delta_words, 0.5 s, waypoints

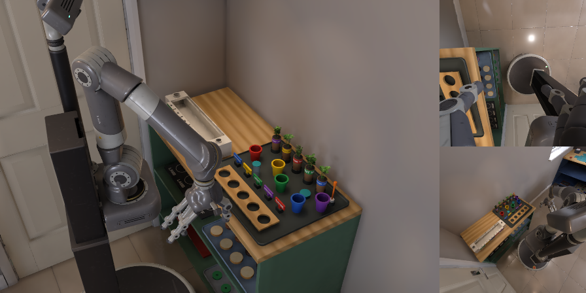R -47 1130 1017, -1 100 -1, -91 -1 -41, 121, tips 0 -73 176, 30 126 155, 0 71 178, -30 126 155. Base. Camera 1309, 0 62 78, 100 0 0

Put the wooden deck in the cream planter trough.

R right 54 down 19 away 110 ccw 37 open 1t500500500i500500501m500500499r500500501 B500500500
